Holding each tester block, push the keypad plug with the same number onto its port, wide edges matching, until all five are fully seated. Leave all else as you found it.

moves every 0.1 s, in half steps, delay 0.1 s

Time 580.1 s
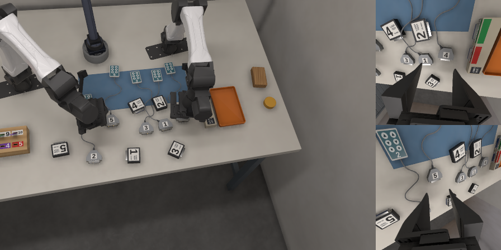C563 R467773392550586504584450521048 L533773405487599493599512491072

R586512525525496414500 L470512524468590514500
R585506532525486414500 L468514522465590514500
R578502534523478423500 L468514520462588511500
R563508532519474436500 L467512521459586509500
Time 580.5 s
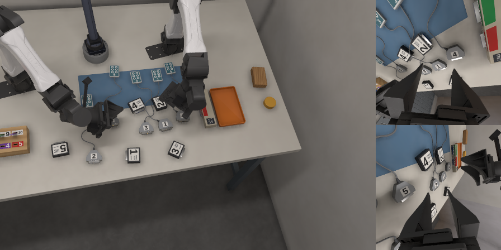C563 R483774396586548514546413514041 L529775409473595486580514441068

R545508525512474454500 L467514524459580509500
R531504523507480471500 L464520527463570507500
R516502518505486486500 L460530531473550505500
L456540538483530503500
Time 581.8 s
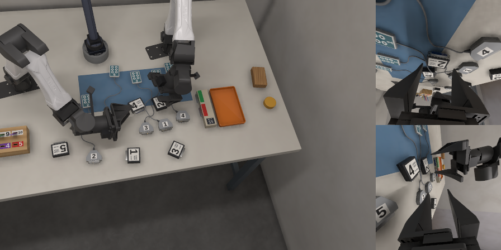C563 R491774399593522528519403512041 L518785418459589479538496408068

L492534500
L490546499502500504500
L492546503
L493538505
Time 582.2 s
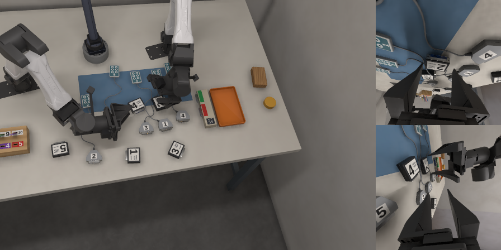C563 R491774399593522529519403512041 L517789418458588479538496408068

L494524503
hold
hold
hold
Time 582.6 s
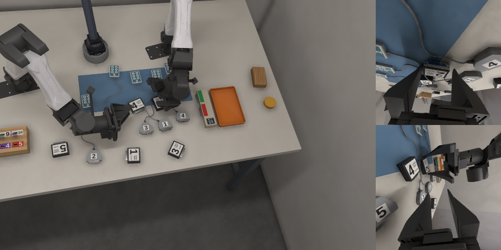C563 R491774399593522529519403512041 L517793418458588479538495408068

L495508506503500503460
L495508506503500503460
L495508506503500503460
L495508506503500503490
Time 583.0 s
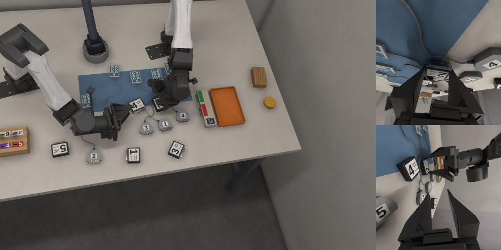C563 R491774399593522529519403512041 L517793418458588479538496407054

L495508506503500503490
L495508506503500503490
L495508506
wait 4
L494488500500500500500
L493466493497500500500
L485442484496498502500
L472420466492494503500
R507498504 L445416441486486512500
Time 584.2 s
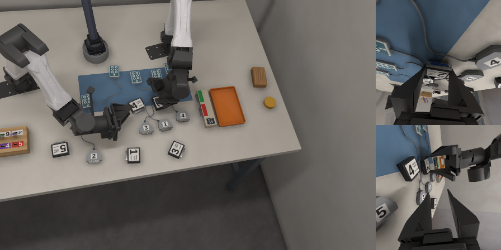C563 R491774399593522529519403512041 L516790418458588480538497408054

R509498505503498497500 L422424422484478520500
R510498507 L412438416483476528500
R509498505504498498500 L416450420484476529500
R506498505 L437468439490484523500
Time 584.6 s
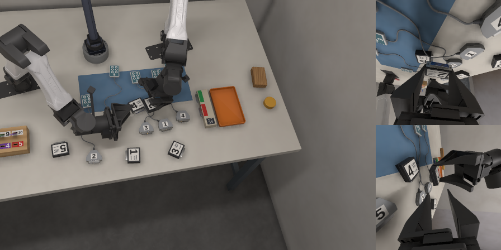C563 R492774399593521529518402512041 L506779408453583469548494413054

L459482462494490516500
hold
L485490486
hold
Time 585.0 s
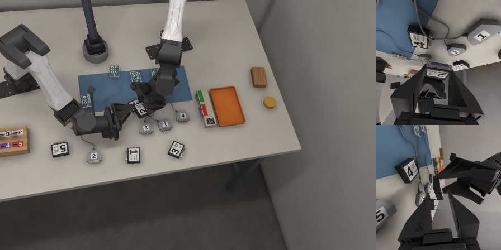C563 R492774400593521529518402511041 L499775401449577461556495417054

hold
R513502504501500499494
R523506505501500499488
R537510510
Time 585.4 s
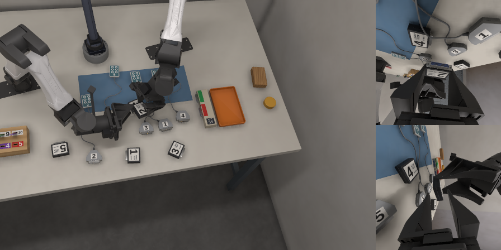C563 R492774400593520529518402510037 L498775401449577461556496417054

R549510515501500496500
R552510518
R549510518501500496500
R534506510
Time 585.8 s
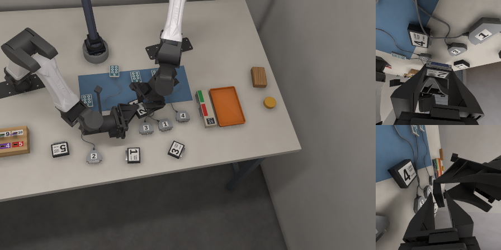C563 R498776402594519530517402510029 L498775401449577461556496417054

hold
hold
hold
R508500500501502499471
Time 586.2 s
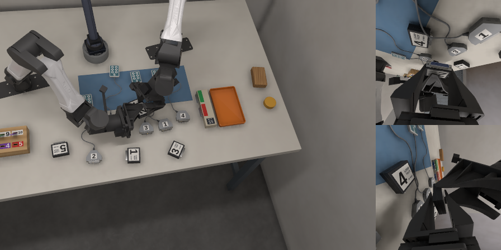C563 R502776404594518530516402509029 L498775401449577461556496417054

hold
hold
R507502501500500500500
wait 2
L493492490497502503519
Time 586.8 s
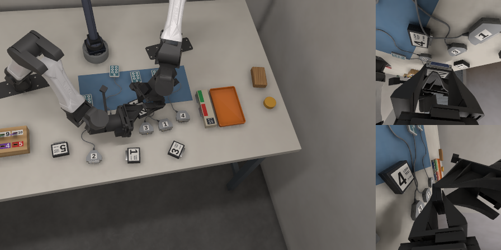C563 R502776404594518530516402509016 L498775401449577461556496417054

hold
hold
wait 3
R504502498 L495492493
R487498493 L507482498
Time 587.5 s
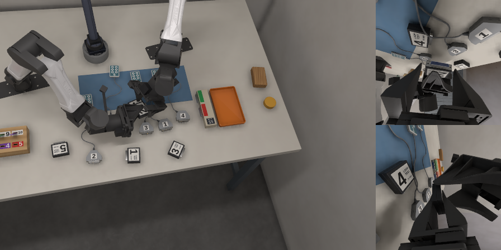C563 R502776404594518530516402509016 L498775401448576461556496417073

R464492489 L514474502497498500500
R434486486500508506500 L507476498506488497500
R409478484500520511500 L487482485515474492500
R387468504504536523500 L454490452524452489500
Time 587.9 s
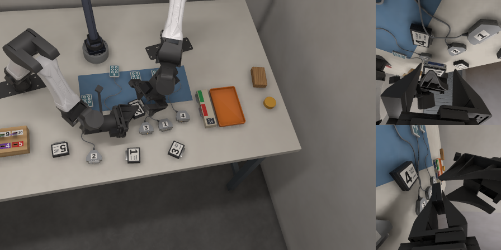C563 R495776402594520527519402508016 L499774401450578462558498419073

R374466530505552532500 L421504424528434488500
R365470549503568538500 L396520406528420488500
R361480553497580538500 L387528401522412488500
R365482566490576532500 L385532388508408488500
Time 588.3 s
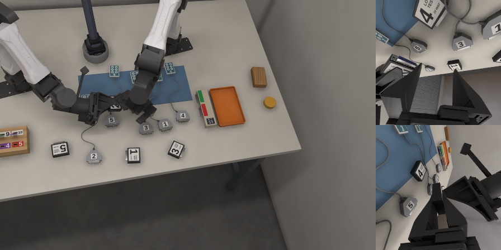C563 R475770405593537497537407497016 L487774389471587459585503447073

R372492556484574526500 L388532391498408490500
R395496537484560518500 L394534402493418493500
R422490523486542509500 L402538412489432498500
R454492509492524503500 L418548432490454499500
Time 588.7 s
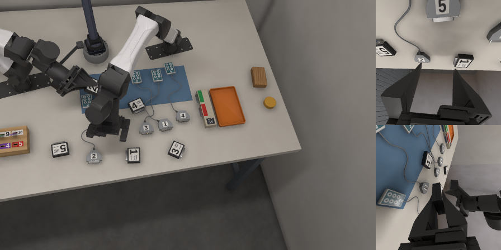C563 R457764415579545459545411489016 L469778370499586450600499496073

R479490505 L434554450494474497500
L453552468500488497500
L468542479
L483528489
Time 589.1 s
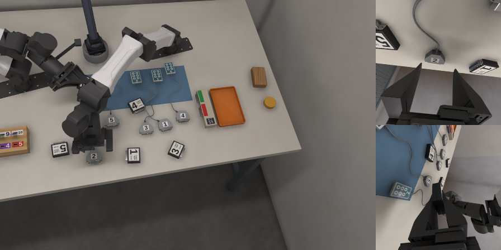C563 R452765416575545453546412488016 L458785362506584446599500512073

hold
hold
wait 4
L499504499499498501500
L501504496496498504500
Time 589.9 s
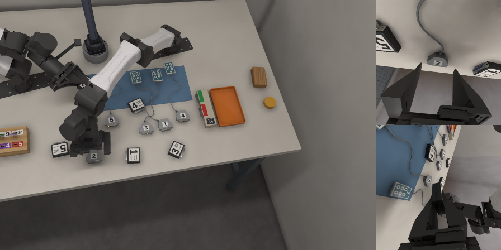C563 R452765416576545453546412489016 L457786361507584447599500512073

L501514493497498506500
L501520496499498504500
L500508492
L501500490495498506500
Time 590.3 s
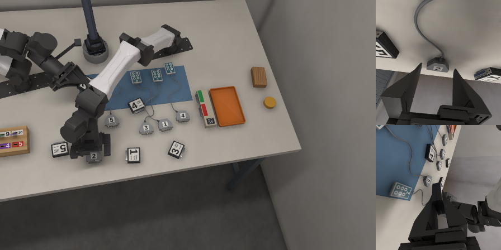C563 R452765416576545453546412489016 L457790360506585447599501512073

hold
L504496496497498503460
L503492497499498501460
L501490496497498503460
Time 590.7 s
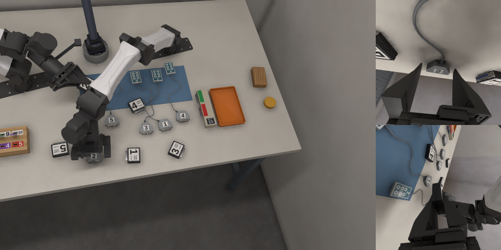C563 R452765416576545453546412489016 L457791359505584446599502513062

L501490496497498503490
L501490496497498503490
L503490497500498503490
hold
hold
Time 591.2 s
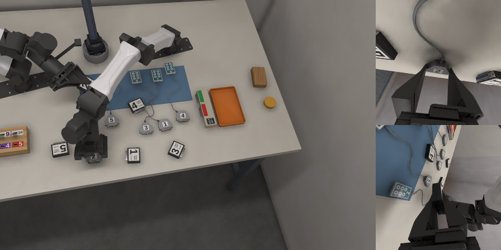C563 R452765416576545453546412489016 L457791359505584446599502513052

L500490494497498503500
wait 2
L499472499
L499452504497500503500
L506432511499506501500
L513418518501512501500
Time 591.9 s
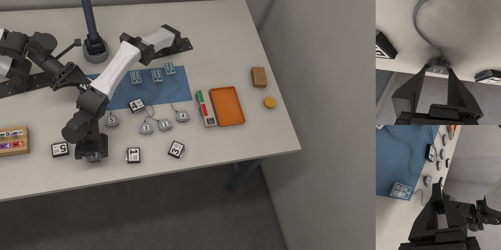C563 R452765416576545453546412489016 L457790360505584447599502513052

L511418529508532500500
L511428538517550499500
L515450552524570498500
L519468562528584499500
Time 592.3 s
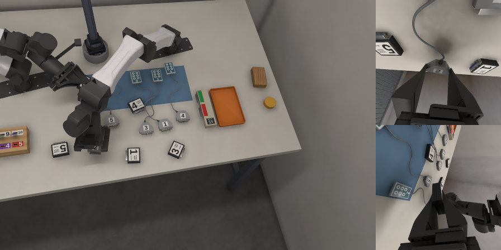C563 R452765416576545453546412489016 L459782365499588453600499497052

L521476563526592505500
L522482564523594510500
L521484563516592518500
L518484560511592524500
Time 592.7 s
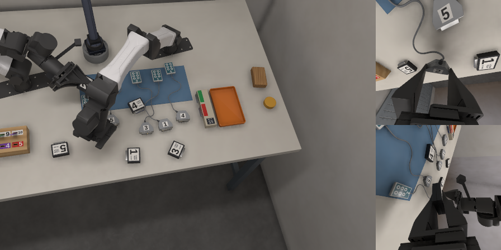C563 R452765416576545453546412489016 L462780375479594473586504449052

L518484563504590531500
L518484563499586537500
L520484567492582544500
R501490499500502497500 L517484564485576549500
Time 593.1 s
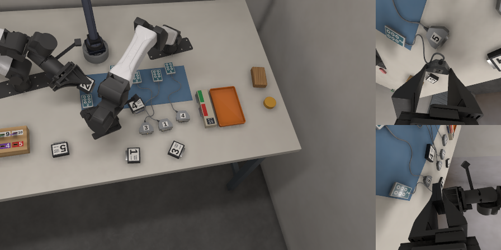C563 R452765416576545453546412489016 L465779386457590496546519413052

R504500496500502500500 L517484564479570555500
R508510491500500500500 L517484564475566556500
R518516487500500500500 L518486563470558559500
R528522482 L515484557468548558500
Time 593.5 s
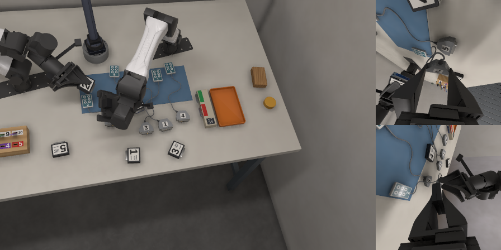C563 R453766415575546453546412489016 L468778397434574513500517401052

R533526482 L507482548472534548500
R535526483 L499480537479522535500
R529520486 L490480529487512520500
R524516489 L484480523495506512500
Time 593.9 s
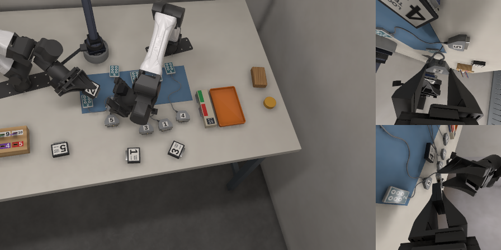C563 R458769412575546452547412488016 L470777405420557520475499403052

R515510492 L486484515
L488486510
R503504497
hold
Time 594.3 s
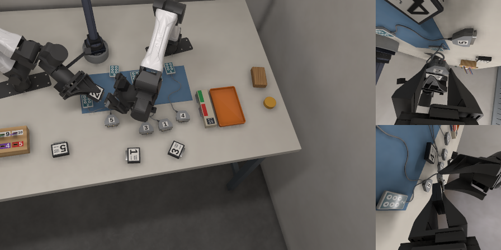C563 R461771411575546452547412488016 L468775407419554521473496404052

hold
hold
L490492507499502504500
L489492509499502507500
L485494510496500510500
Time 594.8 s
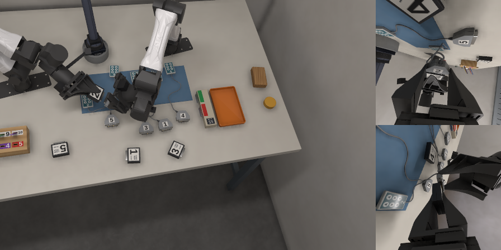C563 R461771411575546452547412488016 L468775408419554521472496404052

L483496509495500512500
L483494509496502510500
L485492508
L486490509
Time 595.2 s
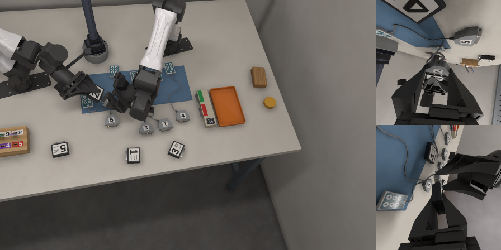C563 R461771411575546452547412488016 L466776408417551520472493404052

L488490508
hold
L492488506
hold
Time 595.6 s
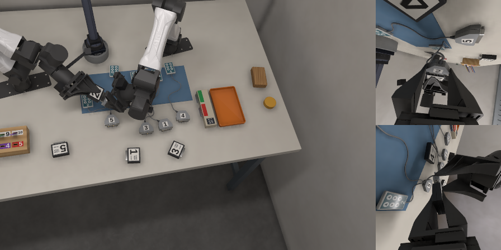C563 R461771411575546453547412488016 L465776409416551520472493404052

hold
R499508501501500501500 L471464511501504517500
R497514500502500504500 L451440517501508531500
R494520495500502506500 L435420529507510542500
R491526489497506509500 L418400544512514552500
R488530483496510510500 L403376560519518562500
R485532484496510510500 L390352572518524571500
